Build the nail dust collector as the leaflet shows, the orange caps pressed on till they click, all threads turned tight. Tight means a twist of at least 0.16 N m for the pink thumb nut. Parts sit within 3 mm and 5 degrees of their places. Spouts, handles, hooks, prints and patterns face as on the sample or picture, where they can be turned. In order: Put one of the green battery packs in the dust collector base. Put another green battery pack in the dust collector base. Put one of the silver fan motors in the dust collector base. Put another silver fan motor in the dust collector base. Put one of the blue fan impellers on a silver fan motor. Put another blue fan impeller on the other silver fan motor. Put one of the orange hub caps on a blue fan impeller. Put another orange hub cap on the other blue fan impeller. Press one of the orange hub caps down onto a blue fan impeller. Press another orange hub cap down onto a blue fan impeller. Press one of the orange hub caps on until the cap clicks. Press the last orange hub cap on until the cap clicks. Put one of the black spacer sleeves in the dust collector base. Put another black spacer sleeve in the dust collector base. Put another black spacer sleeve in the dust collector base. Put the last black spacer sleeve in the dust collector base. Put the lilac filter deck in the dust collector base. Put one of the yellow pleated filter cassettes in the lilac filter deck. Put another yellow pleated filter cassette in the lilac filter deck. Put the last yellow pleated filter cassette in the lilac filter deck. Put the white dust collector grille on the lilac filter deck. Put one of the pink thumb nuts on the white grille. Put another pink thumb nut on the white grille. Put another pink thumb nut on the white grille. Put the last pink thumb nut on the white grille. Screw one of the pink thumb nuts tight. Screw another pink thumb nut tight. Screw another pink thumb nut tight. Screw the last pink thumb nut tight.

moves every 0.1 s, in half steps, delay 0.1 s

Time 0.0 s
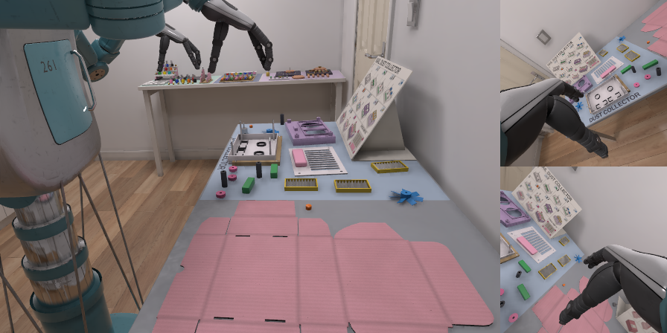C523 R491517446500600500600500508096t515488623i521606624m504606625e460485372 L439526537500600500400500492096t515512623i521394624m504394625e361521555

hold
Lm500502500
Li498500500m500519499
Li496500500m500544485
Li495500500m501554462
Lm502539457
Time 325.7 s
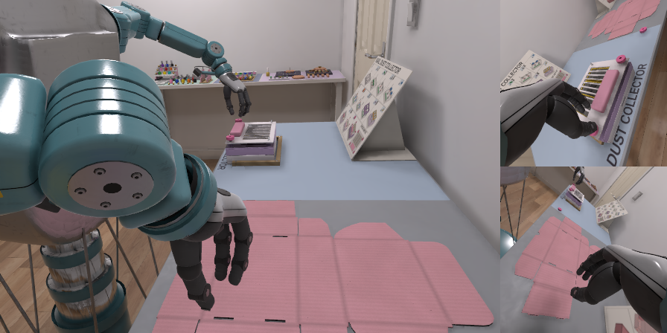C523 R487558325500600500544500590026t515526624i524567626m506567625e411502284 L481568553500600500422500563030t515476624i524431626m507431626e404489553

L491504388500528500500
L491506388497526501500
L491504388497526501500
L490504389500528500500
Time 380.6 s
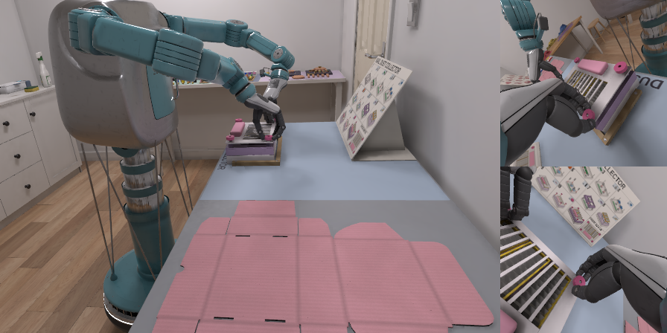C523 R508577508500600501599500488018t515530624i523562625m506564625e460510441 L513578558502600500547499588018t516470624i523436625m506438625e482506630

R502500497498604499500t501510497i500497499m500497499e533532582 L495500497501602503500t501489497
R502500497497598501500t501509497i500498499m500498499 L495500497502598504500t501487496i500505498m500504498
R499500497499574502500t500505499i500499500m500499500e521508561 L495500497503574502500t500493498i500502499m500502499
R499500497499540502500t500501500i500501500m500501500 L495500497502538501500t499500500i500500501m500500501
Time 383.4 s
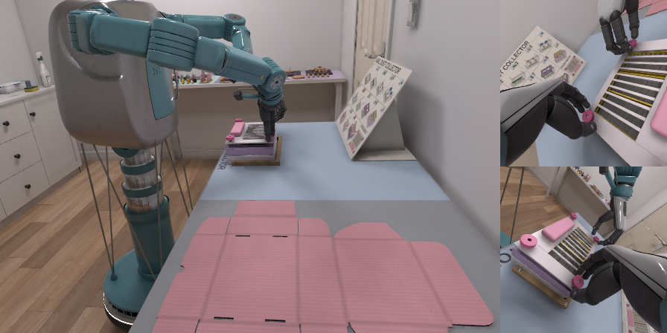C523 R508577508499600500505500600030t515524625i524569625m506570626e459505438 L512577557500600500409500540029t515475624i523431625m507431625e480501636

R500500500500408500500 L500500500500406500500
R500500500500402500500 L500502500500402500500e521528419
R500502500498400499500 L500504500502398501500e520522413
R500500500498404499500 L500502500502402501500
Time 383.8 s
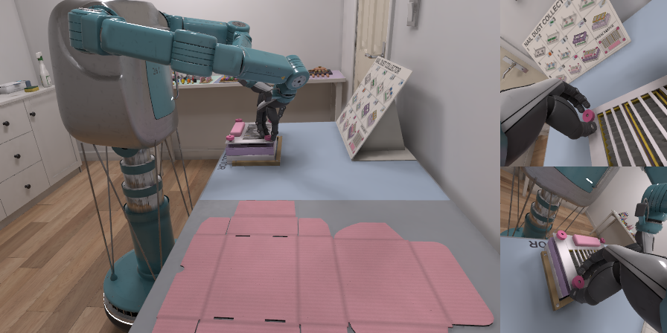C523 R508577508499600501441499580030t515524625i524569625m506570626e467510452 L512576557500600499404500473029t515475624i523431625m507431625e484508623

R500500500498412499500t500503500m500497500 L500500500502412501500i500501500e507524429
R500502500498442499500t500506500i500496501m500494500 L499502502502442501500t500496500i500504500m500504500
R501506498498476499500 L497508501
R500506496t500504500i500495500 Li500504500
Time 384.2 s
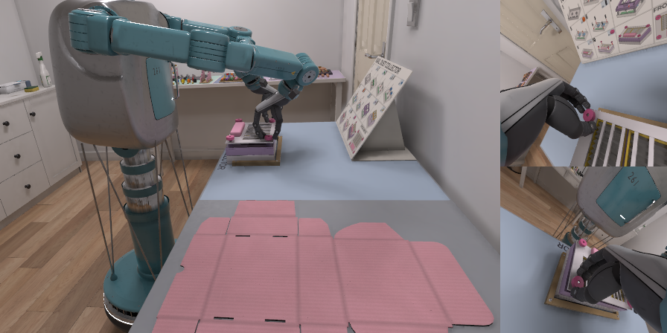C523 R508577508499600501409499541024t515528625i524567626m506566626e472511470 L512577557499600500431499428025t515473624i523433625m507433625e486512609

Rt500506499i499497499m500497499 Lt500501500i500501500m500499500
R500502500498500499500t500502500i500498500m500499500 L501502498500500500500t501494498i500504499m499503499
Ri500498500 Lt501484496i499508498m499507498
Rm501499500 Lt502477492i498512496m499511496
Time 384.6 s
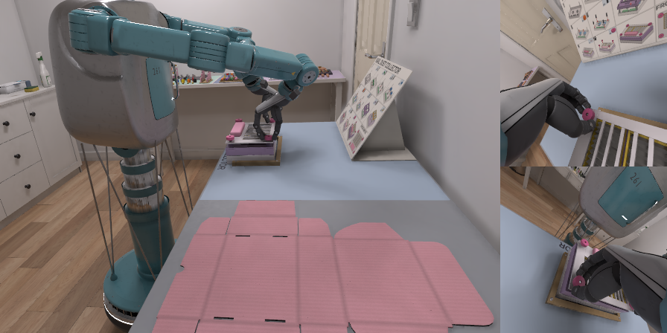C523 R508577508500600500408500540020t515529625i524565626m506564626e472511471 L512577557500600500431500428020t516469623i524435625m506434624e486513609

R501502498500514500500t500502499i500498499m501499499 L498500499500514500500t501484495i499509497m500508497
R501502498500546500500e490494453 L500500500500548500500t501483494i498511497m500510497
R501502498500578500500t500503499 L500500500500580500500t501482494
R501502498500598500500i499498499 L500500500500598500500e492464576
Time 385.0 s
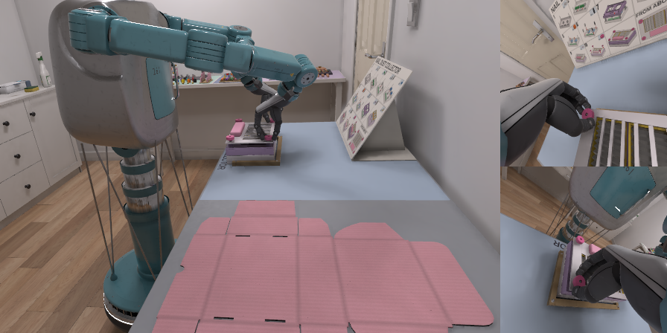C523 R508578508500600500419500559020t514529624i524564626m507564625e472511467 L512577557500600500416500445017t516468623i524436625m506435625e486512612

R500502500500604500500 L498500499500604500500t502479492i499512496m500511495
R500500500500602500500t502503499i499497499m499498499e455486403 L498500499500604500500t502480493m500511496e481466583
R501500498501598498500t502502500i500499500 L499500497497598501500t501481494i499511497m500510496
R501500498503590499500t502507498i499497499m499497499 L499500497497592501500t501482494i498510497e479466560
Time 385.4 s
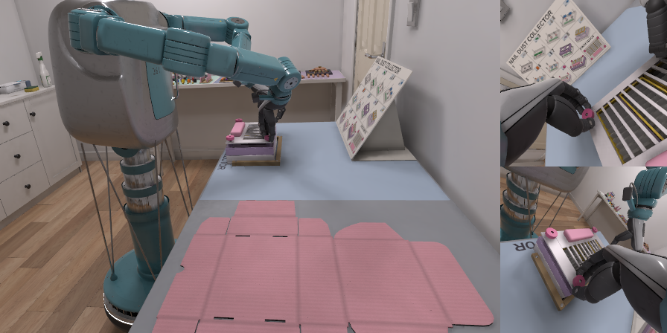C523 R508578508500600499479501598019t514529624i524564625m507564625e464509446 L512578558500600501401500516016t516468623i524436625m506436625e483504628

R500500500503580499500t502514496i499494498m500495498 L498500496499584502500t502483494i498509497m500509496
R500500500502574501500t502519494i499491497m500493497e486454474 L497500498500578500500t502485495i498508498m500508497
R500500500502568501500 L497500498499570502500t502486495i499507498
R500498500502560501500e499458494 L497500498499562502500
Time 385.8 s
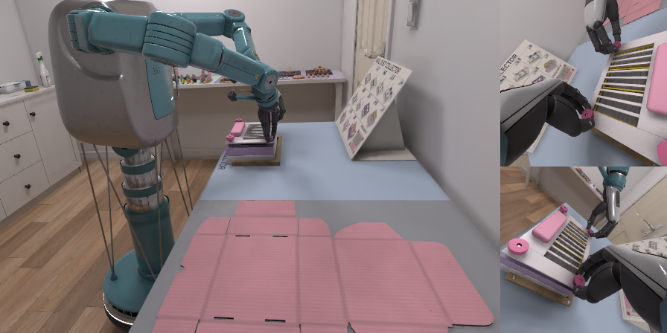C523 R508578508500600499536501593017t514531624i524563625m506563624e458502436 L512577558500600501428500569017t515468623i524436625m506435625e480497637

R500498500502552501500 L496502495499554502500t501487496e508456479
R499498502500546500500t504516495i498492498 L496500495499546502500t501486496e509462475
R501498503501542498500t504513497i498494499m500495499 L498500496500540500500e506480483
R502500501501540498500t504511497m500496499 L499500497500538500500t501484495e502516501
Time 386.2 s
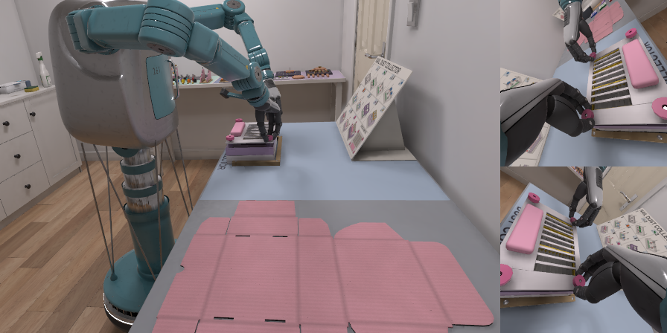C523 R508578508500600499566501575017t512531624i524563625m507563624e458496435 L512577558500600500458500591017t515468624i524437625m506436625e481488635

R502500501500546500500t505512497 L498500496500544500500
R502500501499556502500t505510498i499496499m500497499 L498500496499552502500
R502500501500566500500t505508498i499497499m500498499 L498500496499562502500t500485495m500507497
R502500501501576498500t504506499i499498499m500499500 L498500496499572502500
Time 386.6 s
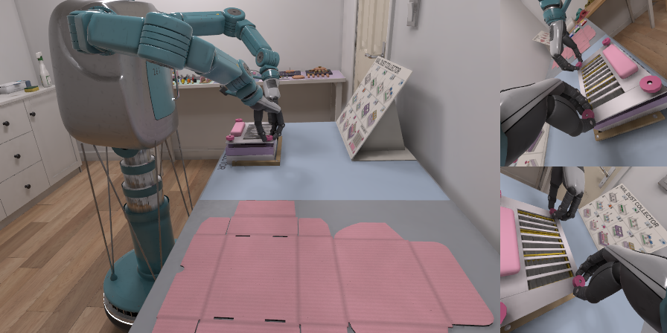C523 R508578508499600500588501547018t512530624i524563625m507563625e456503434 L513578558501600501490500600017t516469624i524437625m506436624e480496637

R502500501500586500500t504501500i500501500m500501500e523536538 L496500495501582503500t499486495i499506498m500506498
R502500501500592500500t504502500 L496500495501588503500m500505498
R502500501498600499500t505505499i500499500m500499500e537532569 L495500497501596503500e525524416
R501500498497606501500t503509498i499497499m499497499 L495500497499604502500t497485495
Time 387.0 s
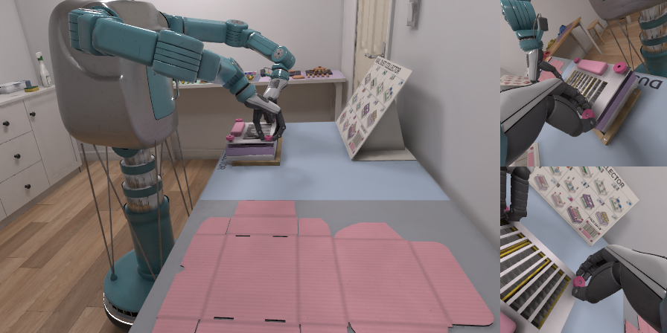C523 R508578508500600501599500486021t514528625i524564625m507564625e460510441 L513578558501600500548499588017t518469624i524437625m506437624e482506629

R501500498497604501500t502511497i499496499m499496498 L495500497501604503500t497483495i499507498m500506498
R502500501497598501500e528528579 L495500497501596503500t496483494e514504393
R502500501498572499500t503505499i500499500m500499500e522506562 L493500496502570501500t497492498i499504499m500502499
R500500500500536500500t503499501i500501501m501501501 L493500496502538501500t498500500i500499500m500499500
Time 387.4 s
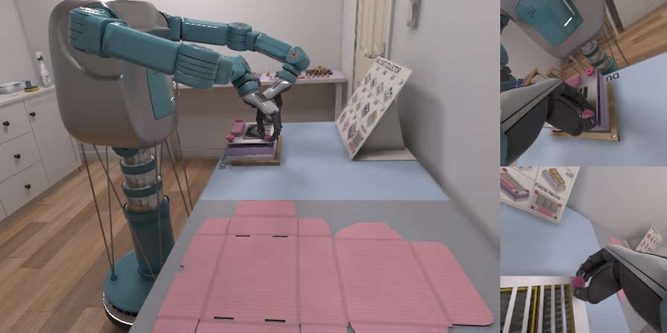C523 R508578508500600500566500425018t510529624i523562625m506563624e467517457 L513578558501600499593499537016t521469624i524437625m506438624e486509609

R500500500499514502500t504498500i500502500m501501500e507490511 Lt498501500m500498500
Rt503498500i500503500m500502500 Lt497501500i500498500m500497500
Rt501498500i500503500m500502500 L497500498t497501499i500497500m500497500
Rt501497500i500504500m500503500 Lt498501499i500497500m500497500
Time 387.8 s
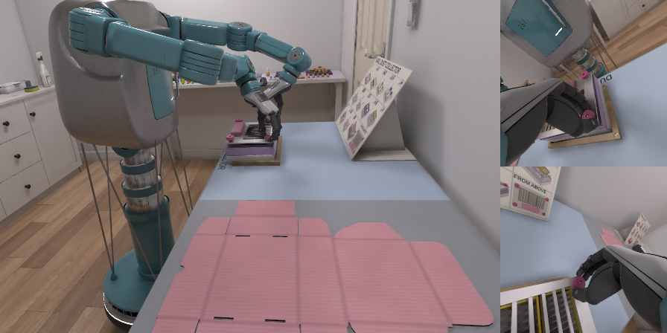C523 R508578508500600500558500419023t512526624i523565625m507565625e469516461 L512578557501600500596499528022t520472624i524435625m506436624e487508604

Ri500503500m500504500
Rt502498500i500503500 Lt499500500
Rt502500500
R500498500 L500498500t499499500
R500494500e503488499 L500494500
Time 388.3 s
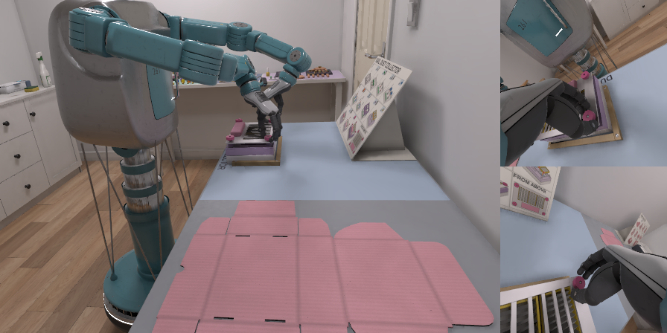C523 R508578508500600500558500419030t514524624i523569625m507569625e469516461 L512577557500600500596500528026t519474624i524433625m506433624e487509604

R500492500500482500500e503470488 L500494500500484500500t499498500
R500496500500454500500e497464467 L500496500500456500500
R501500498500432500500 L500498500500432500500
R498500499502422501500 L500500500500420500500
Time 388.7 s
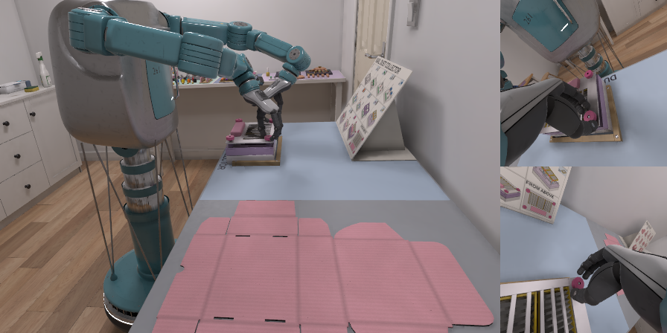C523 R508577508500600500570500429030t515524624i523569625m507569625e469511458 L512577557500600500591500541026t518474624i524433625m506433624e487508608

R498500499502418501500 L497500501499416502500t501498499e484492589
R500500500500418500500 L497500501499416502500
R500500500500424500500 L500498500499424502500
R500500500500432500500t500501500 L500498500497434501500t499501500i500499500m501498501
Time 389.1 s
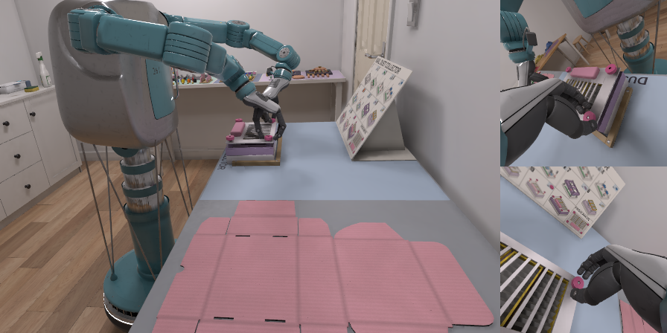C523 R508577508500600500598500479030t515524624i523569625m507569625e464507445 L512577557500600501552499585025t518473623i524433625m506433624e484506626

R500502500503452499500t500505500i500496500m500495500 L498502499498454499500t497503501i500504500m501502501e489484536
R500506500 L500506500500478500500i500504500
R500506500500496500500t500505500i500495500m500495500 L502506501m500504501
Rt500499500i500495500m500495500 L502504501i500504500m500505500
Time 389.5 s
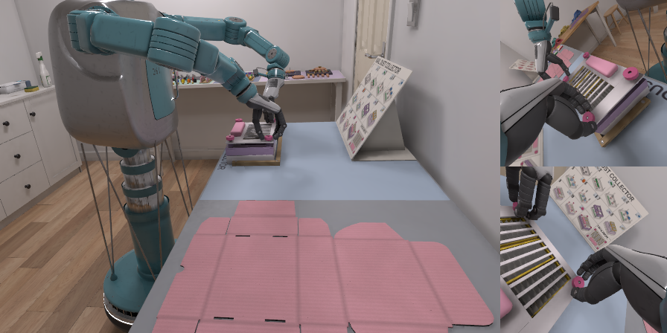C523 R508577508500600500599500514024t515527624i523566625m507566625e460505438 L512577557500600500521500598026t515476624i524435625m506434625e481504633

R500502500500502500500i500495500 L500502500500502500500t500499500i500499500m500501500
R501502498502504501500t501507498i500498499m500498499 L500500500500504500500t501491498i500502499m500503498
R500502500500518500500t502519495i499495498m499495497 L500500500500518500500t502482496i499506498m500506497
R500500500500540500500t503527491i499491496m499491495e516508527 L500500500500540500500t502475492i498511497m499511495
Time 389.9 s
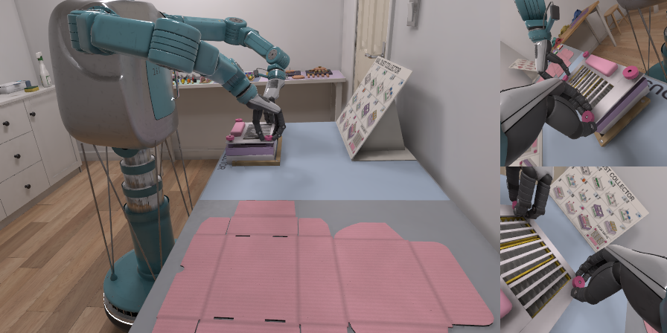C523 R508578508500600500599500513020t515527624i524562625m507562625e460505439 L512578557500600500522500598022t515474624i524437625m506437625e481504633

R502500501500554500500t503526491i498490496m499490495 L499500497500554500500t501485496i499506499m499508497
R503500499500558500500i498489496m499488495 L499500497500558500500t500483495i499507498m500508496
R501498498498558499500t506525491i498491497 L498500499500558500500t499481494i499508497m500509496
R502498497498558499500e520516543 L498500499500558500500t497479493i499509497m500510496e515504443
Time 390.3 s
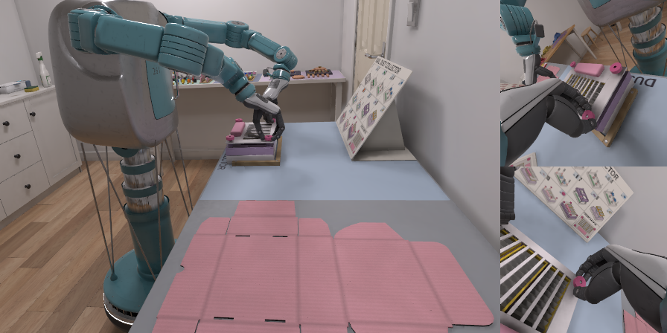C523 R508578508500600501598500480017t512530624i524561624m506563625e463508445 L512578557500600500553500585017t519471624i523439625m506439624e483508626

R501498498500558500500 L498500499500558500500
R501500498500558500500 L499500497500558500500t495480493
R501500498500558500500 L499500497500558500500t494480493m500509496
R501498498498558499500e514514545 L498500499500558500500
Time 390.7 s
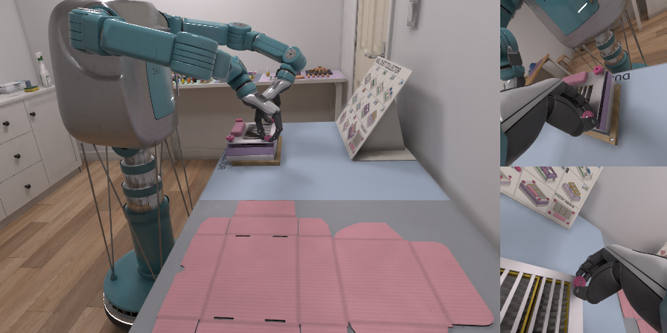C523 R508578508500600501581500441016t511530624i524561624m505563625e467513454 L512578557500600499583500556014t522469623i524441624m505440624e486509614

R501498498498542499500t509525491 L499500497503544499500t491480492
R501498498500520500500 L498498496503522499500
L498498496500508500500t489481493
hold
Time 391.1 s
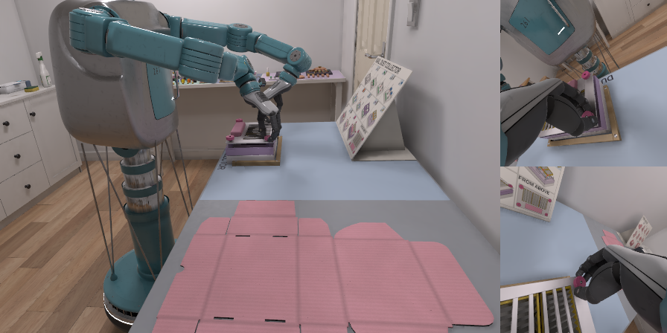C523 R508578508500600500560500420016t510531623i524560624m505562625e469515461 L512578558500600500595500530012t522468623i524441624m505440624e487510605

Rt511525491i498491497 Lt488481493
Rt508518495i499494498m500491497 Lt494487496i499504499m500506498
Rt502505499i500498499m500497499 Lt497496499i500501499m500502499
Rt499499500i500501500m500501500 L499498494t500501500i500499500m500499500
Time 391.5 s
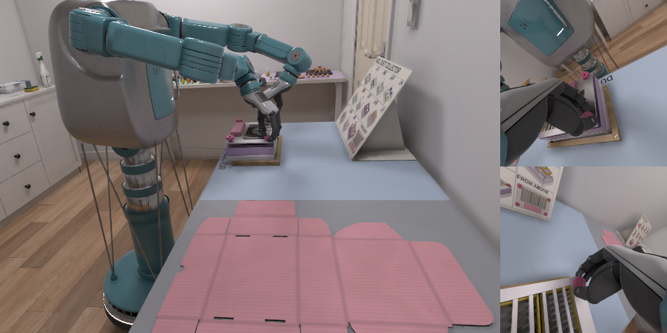C523 R508578508500600500560500420016t511531624i524561624m505563625e469515461 L512578558500600500596500529013t522469623i524442624m505440624e487510604

R501498498t500499500i499502500m500501500 Lt499501500i500499500m500498500
Rt500499500i499502500m500502500 Lt498501500i500498500m500497500
Rt501499500i500502500m500503500 Lt498502500i500497500m500497500
Rt501497499i500504500m500504500 Lt498503500i500496500m500496500
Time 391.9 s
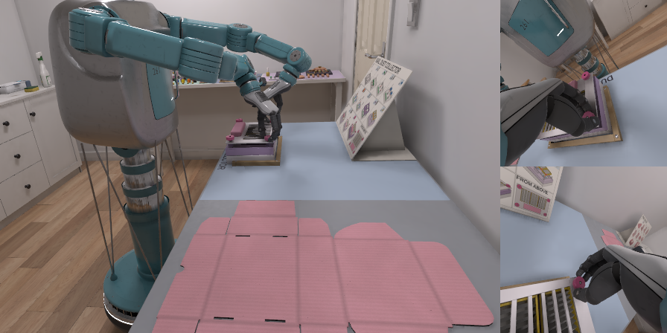C523 R508577508500600500560500420021t510527624i524563624m505564625e469515461 L512577557499600500596501529017t524471624i524440624m505438624e487510604

Rt501497499 Lt497503499
Ri500501500
Rt502499501i500501501 Lt498501500
R500490500t503500501i500502501m501501500 L500490500t498501500
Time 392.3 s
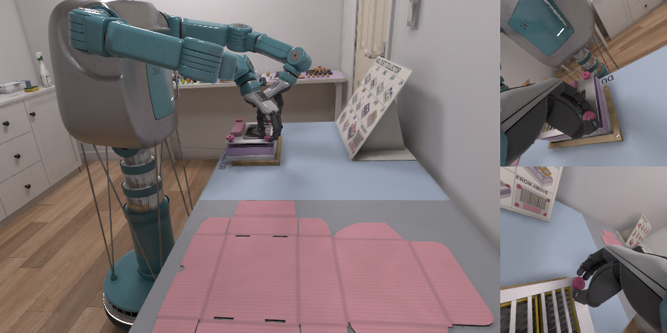C523 R508577508500600500560500420027t511525623i524566624m505568625e469515461 L512577557500600500596500529024t523475623i524436624m505434624e487510604

R500476500t503500501e504480498 L500476500
R500470500i500502500e506470499 L500470500t499499500
R500474500t502500500e506470499 L499474502t498500501i500496501m501497501
R500484500500480500500t501499500i500502500m500501500e501472487 L500484500500480500500t496501501i500495501m501496501e501484524
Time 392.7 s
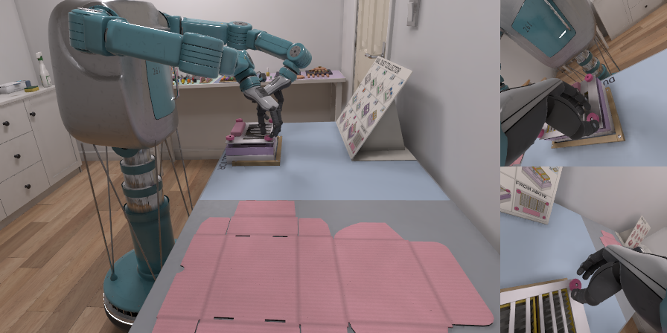C523 R508573508500600500560500420029t514524624i524568625m506569625e470511460 L512573557500600500596500529025t521476623i524436624m505434624e487507605

R500494500500450500500t501499500e492474464 L502492501500450500500t496501501e499488554
R498498499500422500500m500501500 L502498501500422500500t497501500i500497500e491492582
R498498499500406500500 L500500500500406500500t498500500
R500500500500398500500 L500500500500398500500
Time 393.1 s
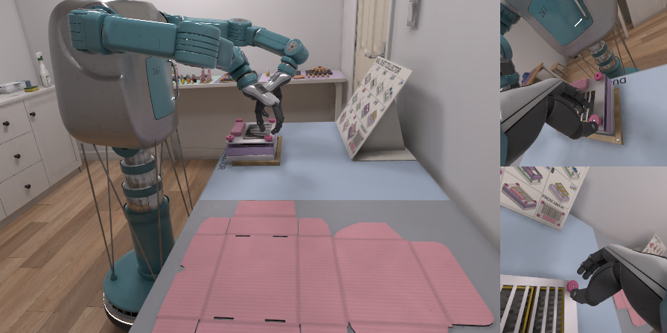C523 R508571508500600500582500443031t515524624i524570625m506570625e468506453 L512571557500600500582500558031t517476624i524431625m506431625e486505615

R500500500500396500500e457472426 L500500500500394500500m500499500e472478596
R500500500500402500500 L500498500497400501500t499500500
R500498500502410501500 L499498502497410501500e479456555
R500500500502420501500 L500500500498420499500
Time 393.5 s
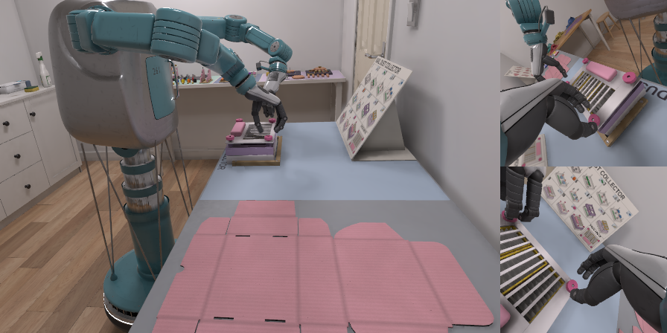C523 R508571508500600499599500513031t515523624i524570625m506570625e460500438 L512571557500600501521499598032t516477624i524430625m506430625e481501634

R501500498502436501500e486468484 L498500499498436499500e497432505
R501500498500450500500 L498498499497450501500
R502498501500456500500e505460508 L500500500499456502500
R499500502502458501500 L498502499501458503500e502468485
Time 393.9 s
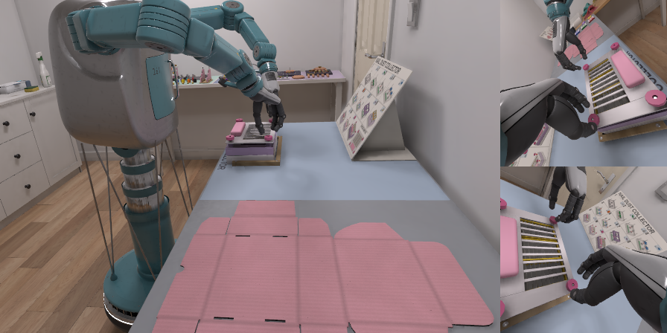C523 R508571508500600500581500559031t515523624i524570625m506570625e457494434 L512571557501600500473500596032t515477624i524430625m506430625e480488637

R501500498502460501500 L498500499501460503500e496510510
R501500498500458500500 L500500500500456500500e491548532
R502500501499456497500e502512501 L502500501498454499500e490564534
R502500501500454500500e494552487 L503500499498452499500e492564523
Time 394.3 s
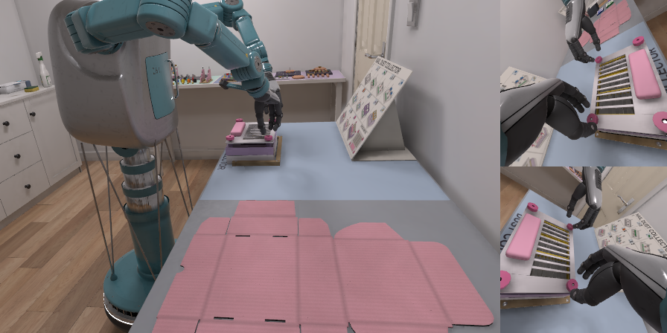C523 R508571508500600500560500580031t515523624i524570625m506570625e458487437 L512571557499600501446499584032t515477624i524430625m506430625e479488637

R500500500500452500500e491568485 L503498499500452500500
R498500499500442500500e497576498 L503498499500444500500
R498500499500422500500 L501500498500424500500
R500502500500406500500 L501502498500406500500
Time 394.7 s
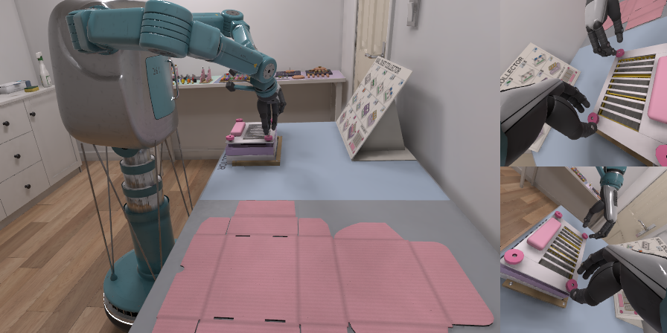C523 R508571508500600500527500596032t515523624i524570625m506570625e458499435 L512571557499600500419500559032t515477624i524430625m506430625e479498639

R502502501500398500500 L500500500500398500500
R500500500500394500500 L500500500500396500500e528528418
R499500502500394500500 L500502500502394501500e527514408
R500500500498398499500 L500500500503398499500
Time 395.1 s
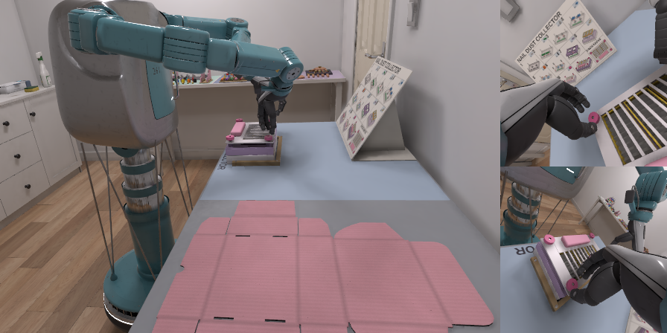C523 R508571508500600500458500591032t515523624i524570625m506570625e465508448 L512571557500600499400500491032t515477624i524430625m506430625e483505627

R500500500498408499500 L500500500503410499500e513516420
R500500500498430499500e524488574 L497502501502430501500e508498439
R501500498498462499500 L497500501502462501500
hold
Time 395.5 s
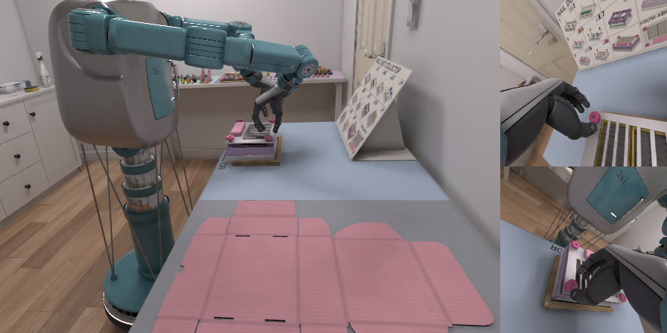C523 R508571508499600501412499547032t515523624i524570625m506570625e472508467 L512571557500600500426500433032t515477624i524430625m506430625e487507611

hold
hold
R500500500498500499500
B493500500
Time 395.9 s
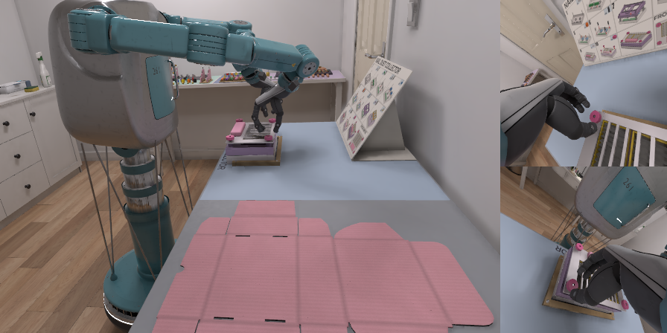C523 R508571508500600501409499542032t515523624i524570625m506570625e473507469 L512571557500600500429500429032t515477624i524430625m506430625e487507609

B479500500
L497498501 B464501501
B454501501
L497498501 B450501501
